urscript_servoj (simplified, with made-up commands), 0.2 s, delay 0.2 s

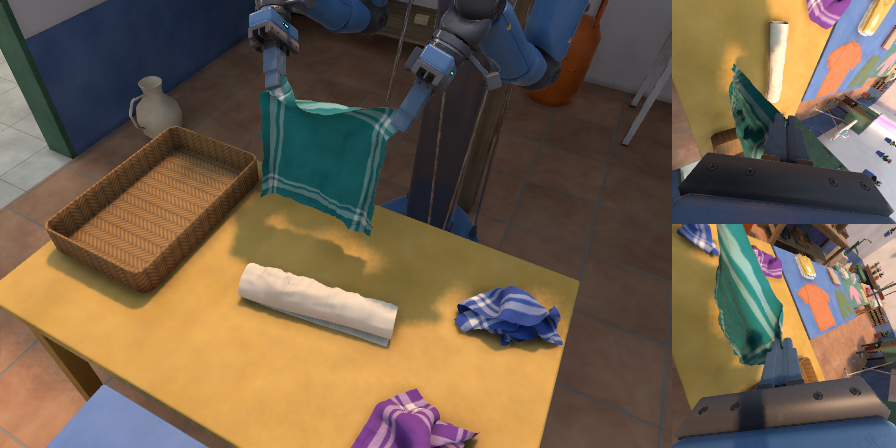R joints 17 -10 136 39 -83 84, 480 -194 317, 71 43 -56, 68 -20 71, 2. L joints -22 -1 137 -1 -93 -69, 481 60 320, 64 -24 -73, 77 9 64, 5. Torso joints 763. Base. Camera 1155 291 810, -61 -32 -72, -48 88 2
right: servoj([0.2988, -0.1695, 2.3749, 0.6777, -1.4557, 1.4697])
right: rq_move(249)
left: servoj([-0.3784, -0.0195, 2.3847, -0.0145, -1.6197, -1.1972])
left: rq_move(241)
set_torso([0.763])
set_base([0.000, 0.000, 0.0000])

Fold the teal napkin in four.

right: servoj([0.3740, -0.1667, 2.3119, 0.8665, -1.4960, 1.5616])
right: rq_move(255)
left: servoj([-0.4003, -0.0539, 2.4087, -0.0739, -1.6089, -1.2003])
left: rq_move(255)
